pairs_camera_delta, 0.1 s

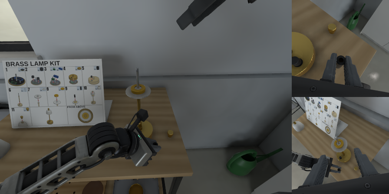R 89 -152 240, -57 33 75, 59 -48 65, 56. L 31 167 422, 60 35 72, 53 50 -68, 16. Base. Head -24 36. Camera 1249, 0 -81 -59

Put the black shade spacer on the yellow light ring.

L: position x=+0 y=-39 z=-27 rotation rx=+0.0 ry=+0.0 rz=+0.1 grip=-8 | base forward=+0 left=+0 turn_left=+0.0
